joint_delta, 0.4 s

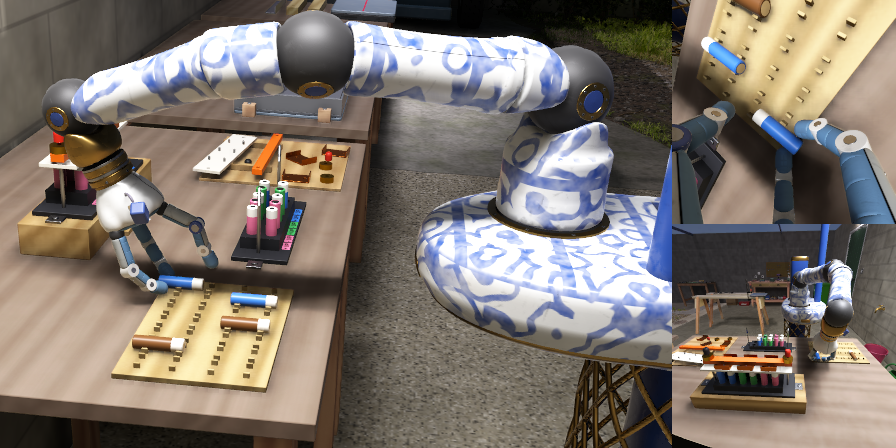R joints -28 77 -51 55 47 94 -15, 558 69 28, -46 -3 -89, 89 0 -46, 53, tips 0 -61 147, 18 10 147, -18 10 147. Torso joints 591. Base. Camera 269 1100 557, 6 -92 -39, -99 -9 5

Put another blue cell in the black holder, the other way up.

R501500500502500498498500t500500500i500500499m500500500 B500500500
